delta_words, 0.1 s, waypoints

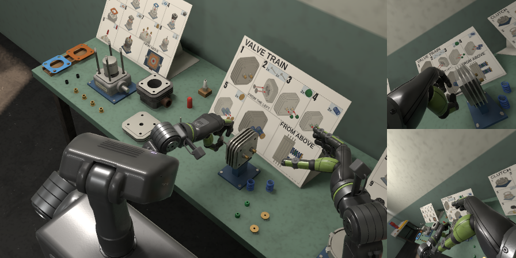R 232 726 665, -72 22 66, 68 1 74, 96, tips 15 -12 123, 21 106 124, 4 106 125, -13 107 122, -28 104 102. L 94 1002 946, 48 85 22, -61 50 -61, 8, tips 18 -31 107, 18 -63 108, 6 -43 73, -10 -42 64, -21 -40 58. Base. Camera 1127, 0 71 70, 100 0 0

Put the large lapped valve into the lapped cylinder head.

R right 0 tipaway 0 L left 4 up 6 away 1 tipaway 0 close 7t500495500i501506500m500500501r500502502l501500501 B500500500
